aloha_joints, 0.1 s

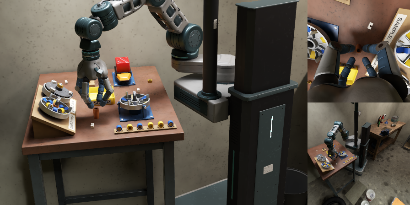R joints -46 -56 33 80 0 67 64, 76 560 66, 0 0 -100, 78 62 0, 38, tips 0 -29 157, 28 0 157, 0 29 157, -29 0 157. Torso joints 546. Base. Camera -1363 1110 714, 81 -44 -40, -49 -87 -3
[-0.806, -0.985, 0.581, 1.395, -0.002, 1.167, 1.123, 0.24, 0.000, -0.029, 0.157, 0.028, 0.000, 0.157, 0.000, 0.029, 0.157, -0.029, 0.000, 0.157, 0.546, 0.000, 0.000, 0.000]

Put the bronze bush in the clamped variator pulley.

[-0.795, -0.996, 0.605, 1.422, -0.002, 1.115, 1.125, 0.24, 0.000, -0.029, 0.157, 0.029, 0.000, 0.157, 0.000, 0.029, 0.157, -0.029, 0.000, 0.157, 0.547, 0.000, 0.000, 0.000]
